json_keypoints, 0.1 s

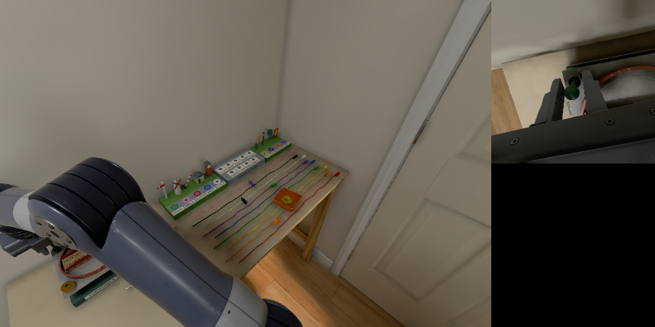R 612 277 870, 26 3 -97, 12 -99 0, 26. Base. Camera 6 97 1428, 59 -52 -62, -66 -75 0
{"arm": {"points": [581.2, 273.0, 986.4, 609.2, 299.8, 870.5, 614.9, 254.3, 870.4]}, "base": [0.0, 0.0, 0.000]}

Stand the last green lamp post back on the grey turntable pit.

{"arm": {"points": [580.7, 272.5, 1015.4, 608.7, 299.2, 899.5, 614.4, 253.8, 899.4]}, "base": [0.0, 0.1, 0.000]}
